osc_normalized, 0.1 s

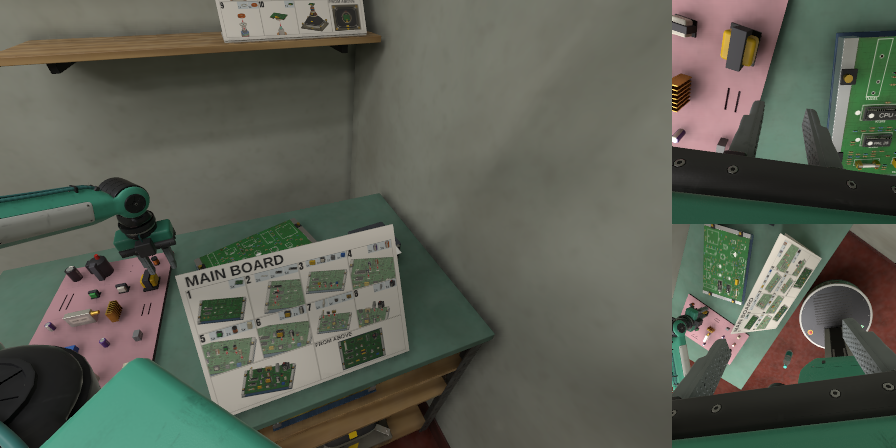R 459 76 1499, 8 18 -98, -4 -98 -19, 110. L 371 651 886, 0 0 -100, 77 -63 0, 38. Base. Camera 129 42 1442, 68 35 -65, 45 -89 0

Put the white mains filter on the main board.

[0.000, 0.000, 0.000, 0.000, 0.000, 0.000, -1.00, -0.082, 0.145, -0.014, -0.004, 0.001, -0.068, 0.31, 0.000, 0.000, 0.000]
